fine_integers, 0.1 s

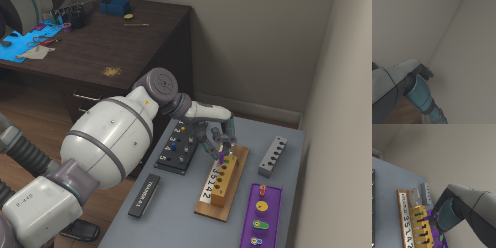R 773 20 967, 32 -27 -91, 79 61 9, 0, tips 21 43 153, 24 70 155, 9 56 79. L 614 532 1296, 78 -27 -57, -23 -96 14, 119, tips 21 13 152, 30 -130 154, 6 -130 154. Camera 884 -542 1642, -24 67 -71, 96 28 -6
77350,1988,96667,12278,24248,-1430,0,2107,4289,15291,2435,7000,15481,890,5564,7920,61385,53169,129631,25875,-2070,13192,11900,2138,1350,15194,2995,-12956,15361,579,-13007,15449

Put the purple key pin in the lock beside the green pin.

77945,1918,95870,12254,24214,-1348,0,2236,5126,15074,2513,6204,15147,889,5495,7956,61358,53160,129653,25889,-2056,13172,11900,2135,1348,15195,2995,-12955,15362,579,-13005,15449
